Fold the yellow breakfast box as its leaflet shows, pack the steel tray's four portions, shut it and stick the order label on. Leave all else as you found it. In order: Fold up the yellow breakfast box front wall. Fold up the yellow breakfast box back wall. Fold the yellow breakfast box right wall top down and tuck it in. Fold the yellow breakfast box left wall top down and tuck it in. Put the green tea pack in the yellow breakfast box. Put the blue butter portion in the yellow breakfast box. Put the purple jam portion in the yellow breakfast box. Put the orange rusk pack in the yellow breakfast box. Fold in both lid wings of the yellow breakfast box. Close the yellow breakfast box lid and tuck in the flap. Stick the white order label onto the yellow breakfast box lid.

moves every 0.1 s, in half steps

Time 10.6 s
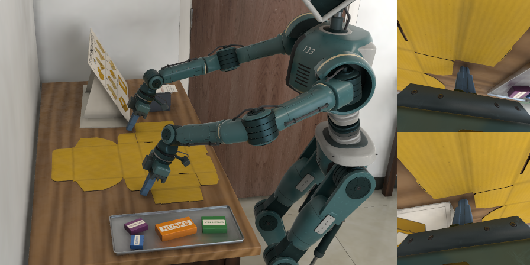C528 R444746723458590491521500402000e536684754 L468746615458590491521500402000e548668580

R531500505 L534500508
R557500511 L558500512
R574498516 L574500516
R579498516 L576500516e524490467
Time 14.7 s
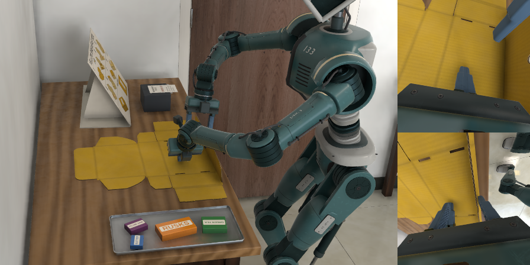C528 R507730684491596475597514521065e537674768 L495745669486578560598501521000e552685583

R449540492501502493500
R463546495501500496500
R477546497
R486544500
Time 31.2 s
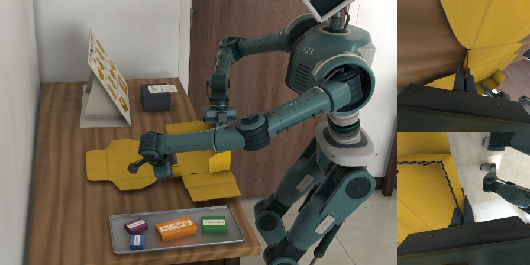C528 R528738683505597475598500520003e540680770 L489739635527576559482444581002e545677588

R500522500 L501518499497500506500
R500512503 L499510499
hold
L499504499499500501500
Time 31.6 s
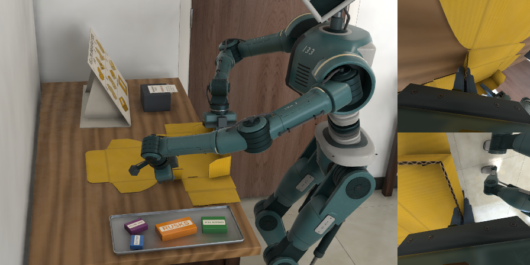C528 R528742683504597478598500521003e540681769 L489742635525577559483444581002e546678588

hold
hold
R501500501501500499523
hold
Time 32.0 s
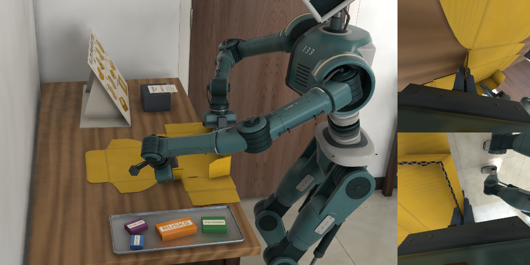C528 R528742683504597478598500521003e540681768 L489742635525577559483443581002e546678588

hold
hold
R499500499
hold
R500496500 L499504499499500504500
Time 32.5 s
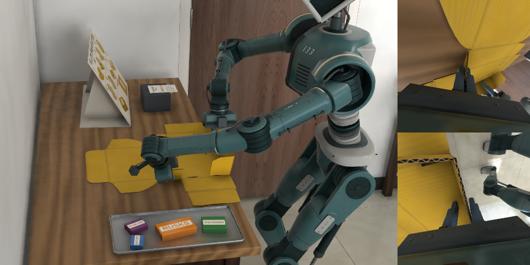C528 R528742683505598479598500521026e540681768 L489742635525577559483443581002e546678588

R499482501 L503502497503502520500e522492457
R497464506 L507498496507502538500
R496440513e494464517 L510496496509504548500
R492420520 L511496497510506549500
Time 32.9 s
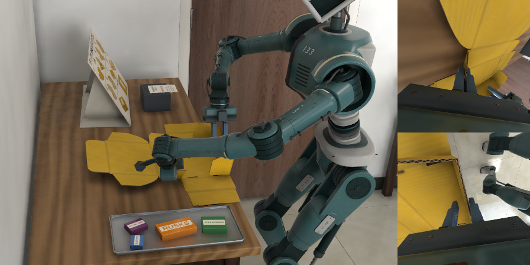C528 R528734685505598478598500520026e539677770 L490740634508577563498437578002e554677575

R479420533496500499500 L513498498510508549500
R466434548489500497500 L513498498509510551500
R451460564482500496500 L513498498507512549500
R441486574480498494500 L513500498506512548500
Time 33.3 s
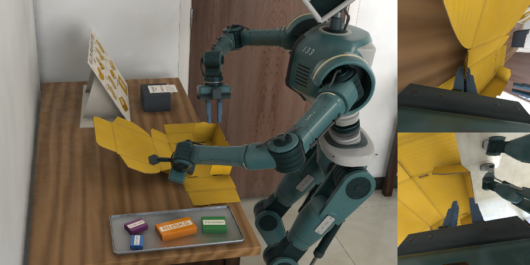C528 R521720695506595471598500520026e543670781 L492739634485570569525435571002e566679564

R436498580477500495500 L513502498506514548500
R433498580477500495500 L513502498505516549500
R427502571475500495500 L513502498502516549500
R420506561470500493500 L514504500500518548500
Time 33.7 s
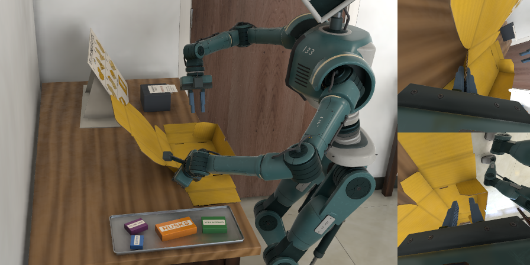C528 R506720711510588454598499521026e552671791 L495738634469559575554446565002e576683560

R411510542465500493500 L514504500499518547500
R405514525462500493500e473526462 L514506500496516547500
R410518512465500493500e460526444 L514510503492512548500
R421514506469500495500e457524435 L514514503488510547500
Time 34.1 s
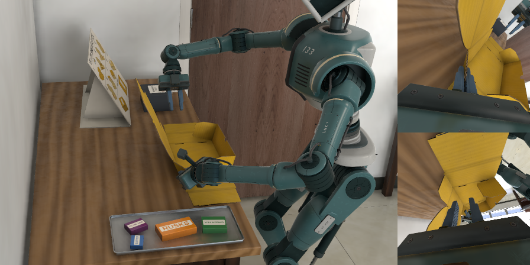C528 R486722718515572433598499521026e548676784 L498737634459547578575469558002e584688558

R445512502476500496500e464518445 L516520504483506545500
R466508500486500497500 L514524506480504540500
R483504500 L510526504485502524500
hold
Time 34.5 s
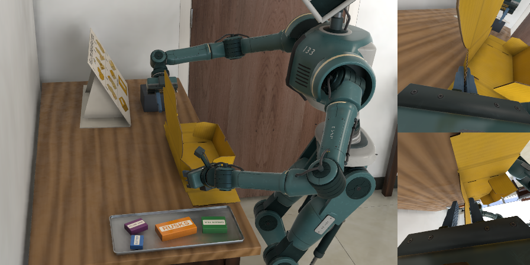C528 R478723719516563424598500521026e542679775 L500738635448539576581497558003e591693558

L501522501
hold
hold
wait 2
R499500499
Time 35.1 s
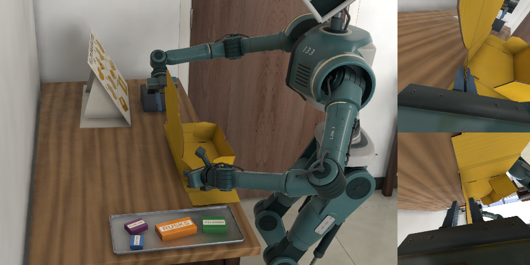C528 R478724719516563424598500521026e542679775 L500738635448539576582497558002e591693558

hold
R499502499
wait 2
R497514486
R498530470
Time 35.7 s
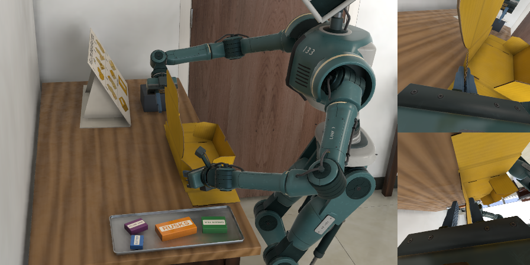C528 R478724717516563424598500521026e542679774 L500738635448539576582497558002e591693558

R504542453
R508548446500504500500
R508544449500516500500
R505536460501532499500
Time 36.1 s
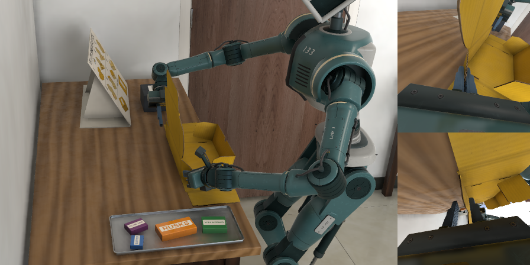C528 R480733708514563424598500519026e543685772 L500738635448539576582497558002e591693558

R503520480503550500500e541508558
R500510494506562500500
R504506504507564499500
R507506504508560497500
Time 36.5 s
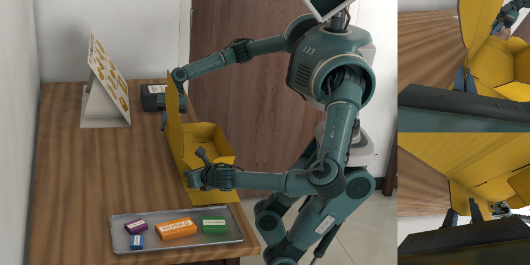C528 R481736705481566428597500475026e552685785 L500738635448539576582498558002e591693558

R509504503510556496500
R510504501511550491500
R513504501514546489500e504500504
R513506501518550484500e503526489
